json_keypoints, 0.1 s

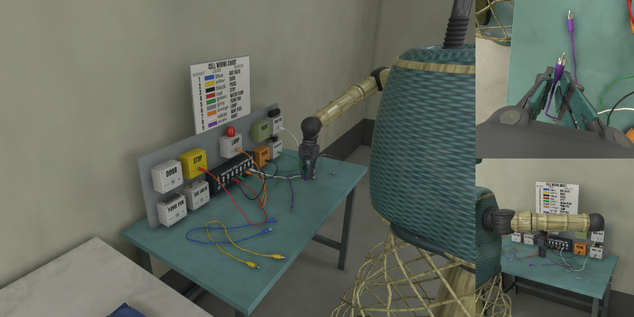R 518 -214 132, -1 6 -100, 100 0 -1, 13. Base. Camera -26 972 775, 58 -71 -40, -79 -61 -3
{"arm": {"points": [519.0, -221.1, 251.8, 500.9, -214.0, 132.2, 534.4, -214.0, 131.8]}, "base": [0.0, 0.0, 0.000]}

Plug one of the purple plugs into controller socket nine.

{"arm": {"points": [553.0, -231.2, 263.5, 544.8, -221.8, 143.7, 564.0, -227.5, 143.6]}, "base": [0.1, 0.0, 0.000]}
